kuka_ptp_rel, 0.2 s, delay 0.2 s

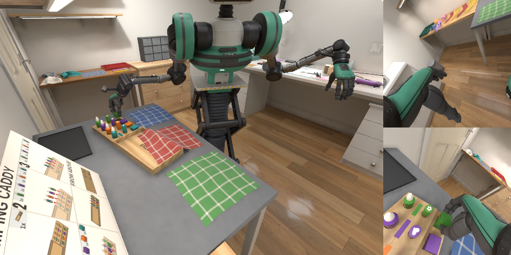R joints -39 -5 67 127 1 -91 86, -37 -592 60, 8 -9 -99, -77 -64 0, 29, tips 15 24 124, 23 68 125, 7 68 125, -10 43 56, -22 42 51. L joints -27 28 67 122 77 -97 -41, 239 503 190, 0 0 -100, -94 34 0, 96, tips 15 12 123, 21 -106 124, 4 -106 125, -13 -107 122, -28 -104 102. Torso joints 299. Base. Camera 940 -321 512, -84 14 -52, 18 98 -2

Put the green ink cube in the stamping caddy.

R: PTP_REL {A1 -1.24, A2 0.57, A3 -1.28, A4 -0.84, A5 0.40, A6 0.90, A7 1.71}
R: GRIP(14.0)
L: PTP_REL {A1 -0.02, A2 -0.03, A3 -0.01, A4 0.10, A5 -0.02, A6 0.00, A7 0.05}
